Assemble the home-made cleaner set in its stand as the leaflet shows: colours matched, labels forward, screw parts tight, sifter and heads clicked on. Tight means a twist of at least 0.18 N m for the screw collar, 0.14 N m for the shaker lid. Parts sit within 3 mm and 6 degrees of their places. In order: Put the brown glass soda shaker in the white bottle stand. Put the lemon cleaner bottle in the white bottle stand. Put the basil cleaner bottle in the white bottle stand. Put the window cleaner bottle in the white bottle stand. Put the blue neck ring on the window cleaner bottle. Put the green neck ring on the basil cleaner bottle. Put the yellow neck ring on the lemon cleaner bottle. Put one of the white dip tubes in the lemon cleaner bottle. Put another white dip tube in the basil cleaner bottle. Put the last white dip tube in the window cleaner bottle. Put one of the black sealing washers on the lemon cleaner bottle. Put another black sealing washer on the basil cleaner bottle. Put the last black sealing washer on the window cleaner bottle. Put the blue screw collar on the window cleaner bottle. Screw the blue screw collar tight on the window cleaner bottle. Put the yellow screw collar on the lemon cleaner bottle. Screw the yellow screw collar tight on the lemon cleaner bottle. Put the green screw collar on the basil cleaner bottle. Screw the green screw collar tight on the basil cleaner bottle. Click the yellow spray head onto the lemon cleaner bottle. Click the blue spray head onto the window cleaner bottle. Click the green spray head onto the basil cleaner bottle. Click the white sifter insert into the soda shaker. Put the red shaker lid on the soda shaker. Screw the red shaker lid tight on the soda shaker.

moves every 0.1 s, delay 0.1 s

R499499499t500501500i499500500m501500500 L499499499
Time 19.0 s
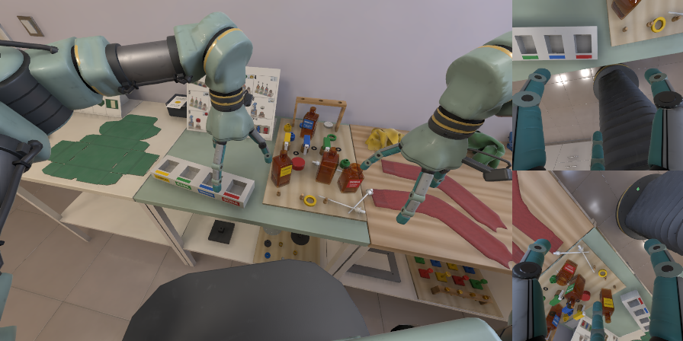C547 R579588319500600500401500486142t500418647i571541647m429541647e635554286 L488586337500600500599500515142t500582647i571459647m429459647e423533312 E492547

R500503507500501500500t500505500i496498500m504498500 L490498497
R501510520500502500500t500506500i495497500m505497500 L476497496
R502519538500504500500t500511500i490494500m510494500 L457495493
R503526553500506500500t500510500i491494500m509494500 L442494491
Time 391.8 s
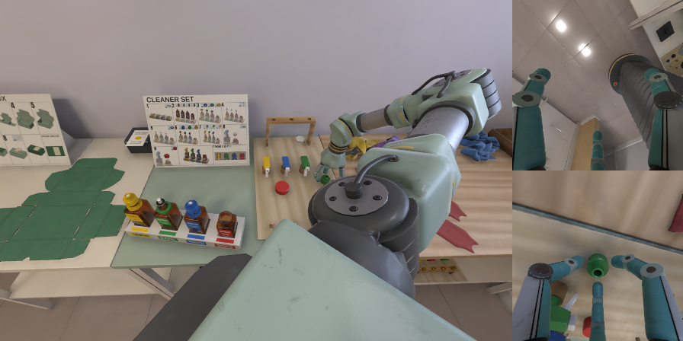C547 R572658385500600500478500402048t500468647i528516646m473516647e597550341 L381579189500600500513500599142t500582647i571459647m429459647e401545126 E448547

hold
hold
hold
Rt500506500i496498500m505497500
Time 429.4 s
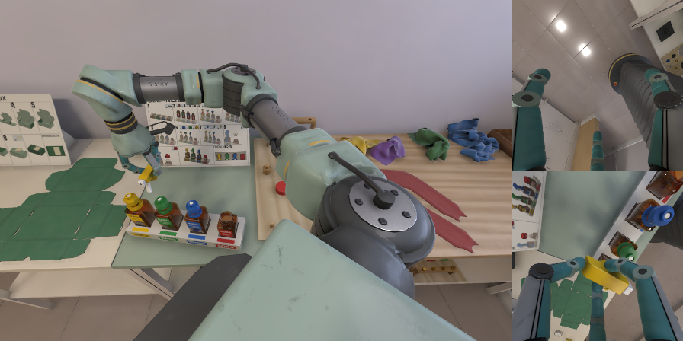C547 R421607346501600505488505401029t500471646i518510645m484509646e490555357 L382580188500600500513500599142t500582647i571459647m429459647e402546126 E448547

R459501475
R473513483501502501500
R486519491
R495518496
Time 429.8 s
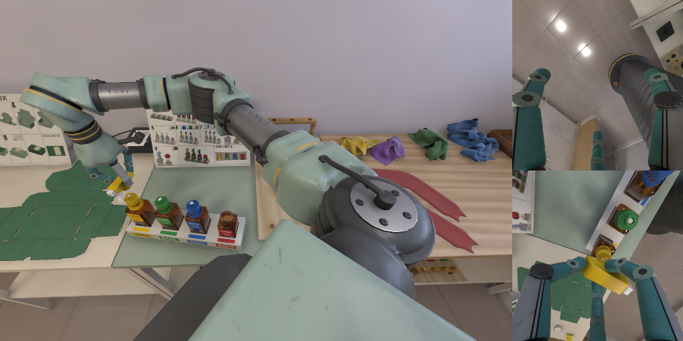C547 R410609339501600505485506401029t500472646i518511645m484509646e479556351 L382580189500600500513500599142t500582647i571459647m429459647e403546126 E448547

R499511499m524491486
hold
hold
hold
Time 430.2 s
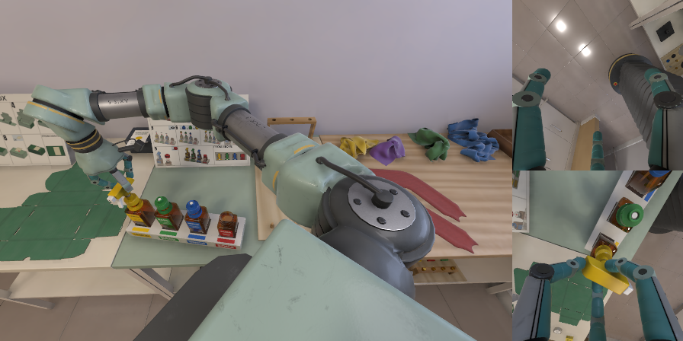C547 R409612339500600506485506401029t500472646i518511645m484509646e478558350 L382580188500600500513500599142t500582647i571459647m429459647e402546126 E448547

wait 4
R503499501
hold
R503499501
hold
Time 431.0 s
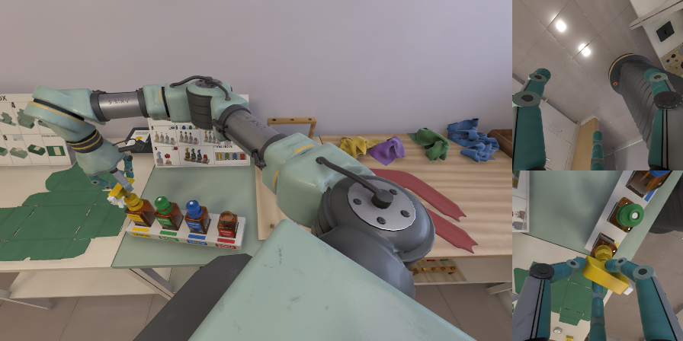C547 R410613339500600506485506401029t500472646i518511645m484509646e479558350 L382580188500600500513500599142t500582647i571459647m429459647e403546126 E448547

hold
R501501500500500499500
R501503500500499499500
R500505500i476491487m525492486
R501505500
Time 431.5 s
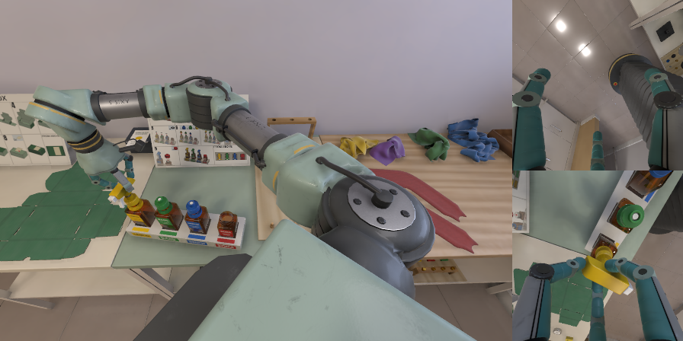C547 R409613339501600506486506401029t500472646i518511645m484509646e478558350 L382580188500600500513500599142t500582647i571459647m429459647e402546126 E448547

R501503500
hold
hold
hold
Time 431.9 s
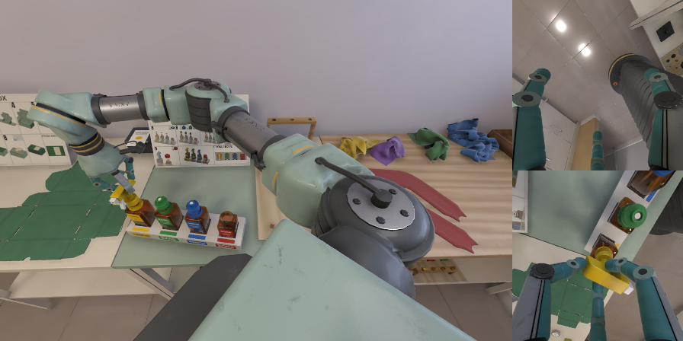C547 R409615339501600506486506401029t500472645i518511646m484510646e478559350 L382580188500600500513500599142t500582647i571459647m429459647e403546126 E448547

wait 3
R501500500t500514493i475492486
R501503500
R501505500
R501506500
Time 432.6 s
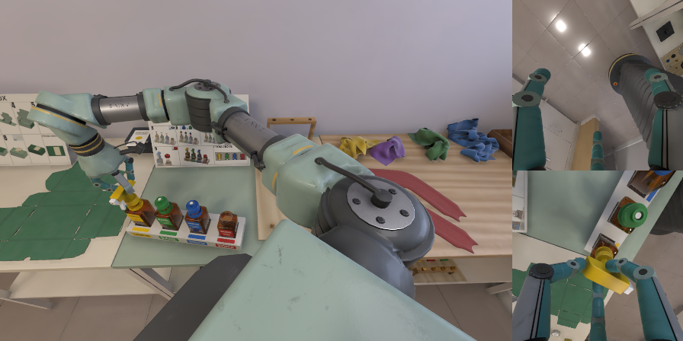C547 R409616339501600506486506401029t500473644i518512646m484510646e478560350 L382580188500600500513500599142t500582647i571459647m429459647e403546126 E448547

R501506500
R501507500
R501508500t500513495i476491487
R501498500
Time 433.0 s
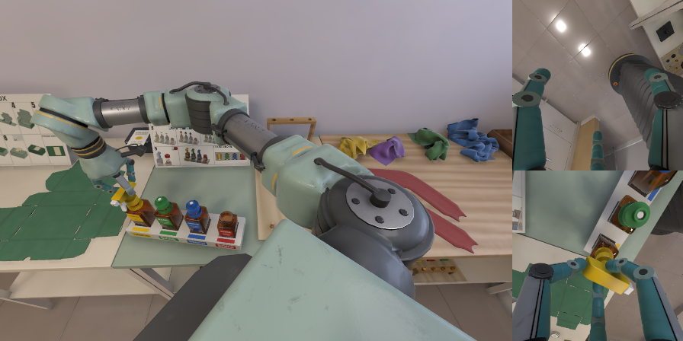C547 R409617339501600506486506401029t500473644i518512645m484510646e478561350 L382580189500600500513500599142t500582647i571459647m429459647e402546126 E448547

hold
hold
hold
hold
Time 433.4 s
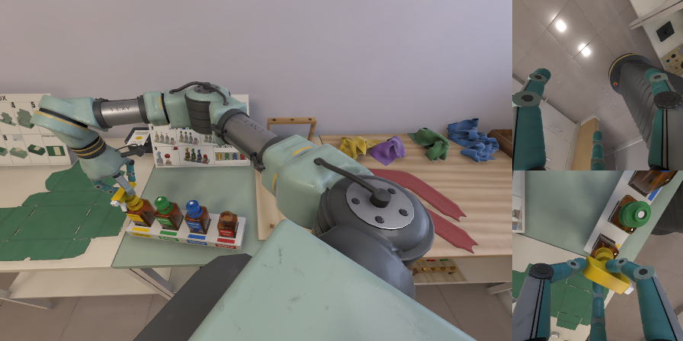C547 R409617339501600506486506401029t500473644i518512646m484510646e478561349 L382580188501600500513500599142t500582647i571459647m429459647e403546126 E448547

Rt500512496i475491487m525491486
R502498500
R502501500i474491485
R502504500t500512495i473491485m526491485
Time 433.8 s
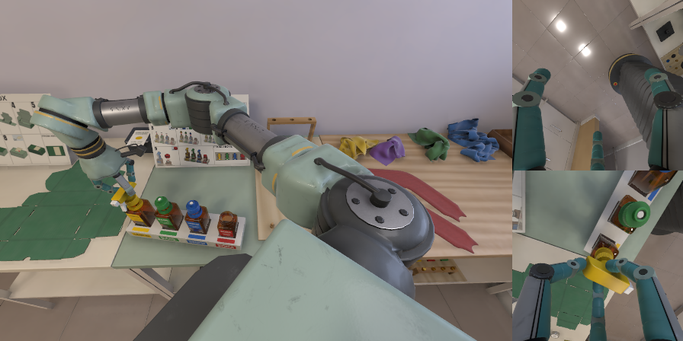C547 R409617339501600506486506401029t500473645i518512646m484510646e478561349 L382580188500600500513500599142t500582647i571459647m429459647e403546126 E448547

R502507501
R502509501i475492487m525492486
R501510501
hold
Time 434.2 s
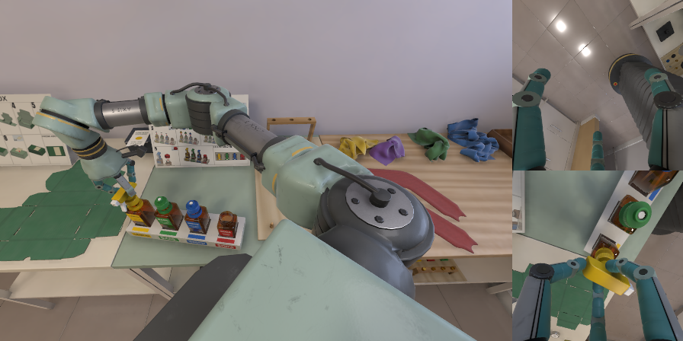C547 R409618339501600506486506401029t500473645i518512645m484510646e477561350 L382580189500600500513500599142t500582647i571459647m429459647e402546126 E448547

hold
hold
R502505500
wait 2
R501499500500500500500
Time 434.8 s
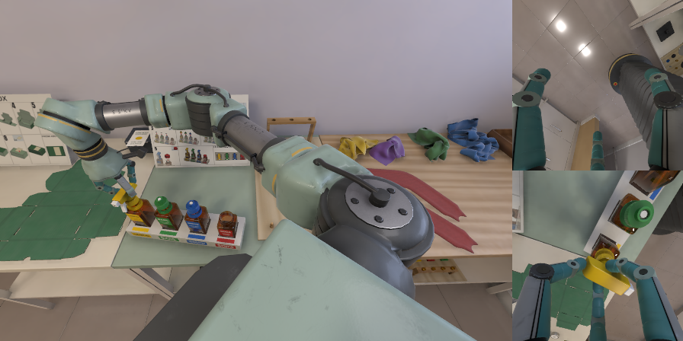C547 R408619339501600506486506401029t500473645i518512645m484510646e477562350 L382580189500600500513500599142t500582647i571459647m429459647e402546126 E448547

hold
hold
hold
hold
hold
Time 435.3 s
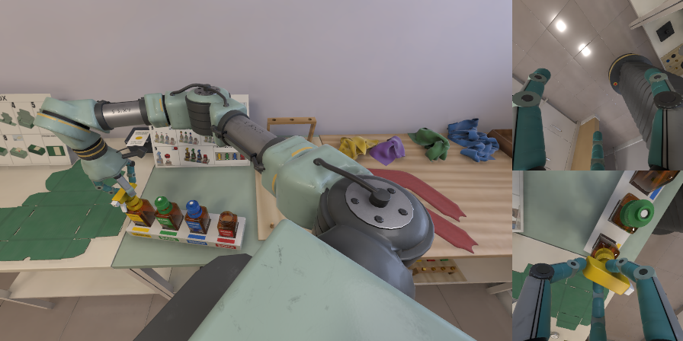C547 R409619339501600505486505401029t500473645i518512645m484510646e478562349 L382580188500600500513500599142t500582647i571459647m429459647e402546126 E448547

R502498500
Rt500511496i475493487m524493487
hold
Rm525492486
Rt500508497i482493492m518493491
Rt500502499i494498498m506498498
Rt500499500i501500500m499500500
Rt500498500i502501500m498501500
Rt500497500i502502500m498502500
Rt500495500i504503500m496503500
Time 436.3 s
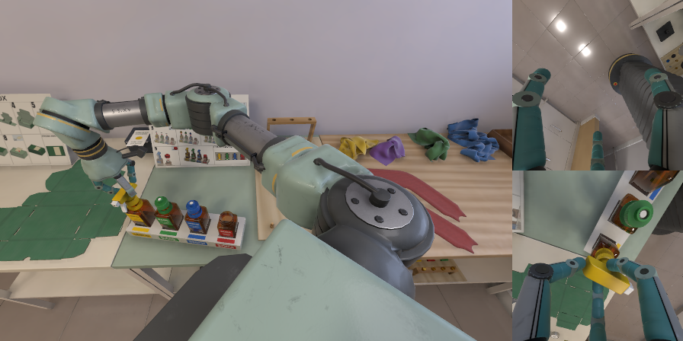C547 R409618339501600505486506401034t500471645i520513646m482511647e478561349 L382580188500600500513500599142t500582647i571459647m429459647e402546126 E448547

Rt500489501i514508500m485509500
Rt500491501i516509500m486507500
Rt500496501i511505500
Ri503501500m495502500
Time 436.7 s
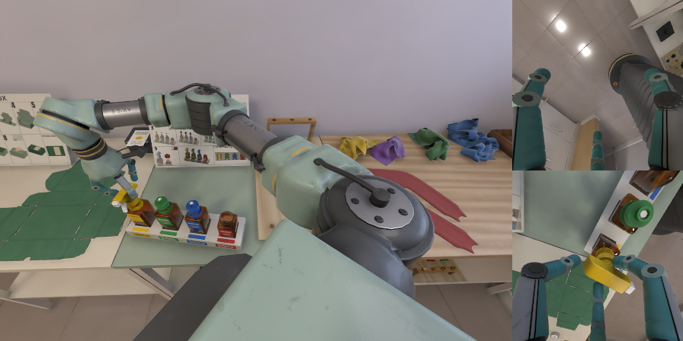C547 R409618339501600506486506401060t500461646i533520646m470518647e478561349 L382580188500600500513500599142t500582647i571459647m429459647e403546126 E448547

R502496500
R504485501
R510475504t500499500
R526472512m499500500
